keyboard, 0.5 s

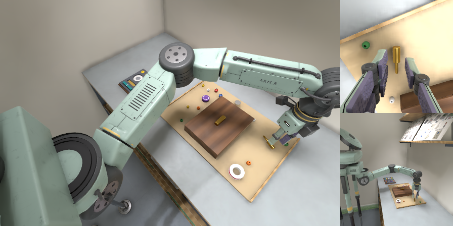R 353 523 256, -1 100 -1, -94 -1 -34, 26. Base. Camera 587, -3 81 58, 100 3 0

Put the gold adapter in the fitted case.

> f26 w1 q1
